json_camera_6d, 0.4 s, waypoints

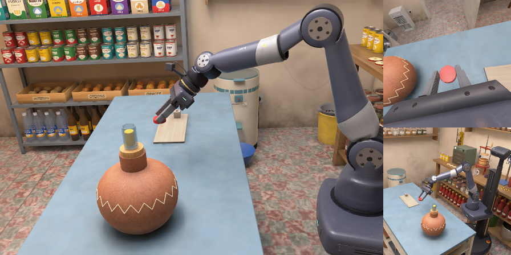R -101 -38 1114, -69 68 25, -10 -44 89, 40. Base. Camera 1426, -5 -90 -44
{"arm": {"position": [-0.101, -0.038, 1.114], "rotation": [-0.715, -0.592, -0.372, -0.104, -0.436, 0.894], "gripper": 0.040}, "base": [0.000, 0.000, 0.000]}

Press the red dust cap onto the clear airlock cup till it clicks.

{"arm": {"position": [-0.106, -0.059, 0.968], "rotation": [-0.678, -0.536, -0.504, -0.318, -0.404, 0.858], "gripper": 0.029}, "base": [0.000, 0.000, 0.000]}
